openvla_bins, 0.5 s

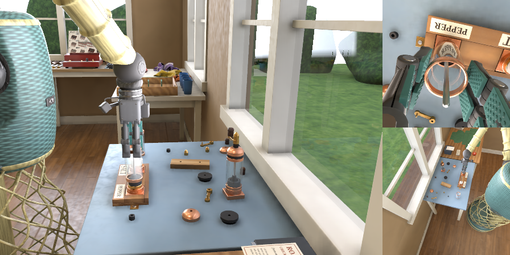R -167 59 987, -1 96 30, -3 -30 95, 46. Base. Camera 1310, 1 -95 -30

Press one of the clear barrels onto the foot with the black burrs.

128 145 134 128 128 128 84 128 128 128
